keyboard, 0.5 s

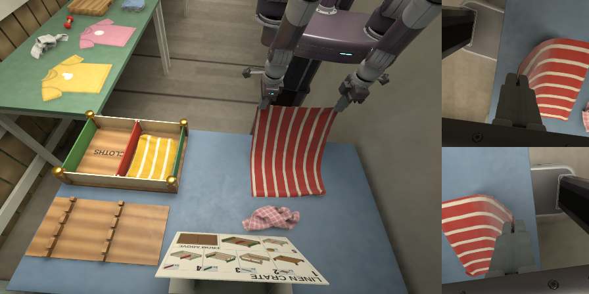R 201 566 581, 0 100 4, 5 -4 100, 2. L 498 549 569, 0 100 3, -5 3 -100, 2. Base. Camera 1644, 5 83 55, 100 -6 0

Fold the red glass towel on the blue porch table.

R> a1 r17 w1 i1 x2 L> a1 r16 w1 i1 z3
